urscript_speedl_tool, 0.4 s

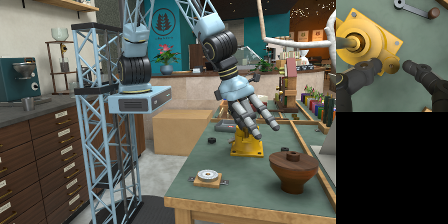R 249 240 811, 31 95 2, 21 -5 -98, 33, tips 0 -28 176, 30 124 158, 0 28 178, -30 123 158. Camera 349, -1 21 98, 100 6 0

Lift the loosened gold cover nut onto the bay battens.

speedl(in_tool([-0.001, 0.000, 0.005, 0.01, 0.01, -0.02]), a=5)
rq_move(219)
set_thumb([0.000, 0.020, -0.001])
set_index([0.000, 0.000, 0.000])
set_middle([0.000, -0.017, 0.000])
set_ring([0.000, 0.003, -0.003])
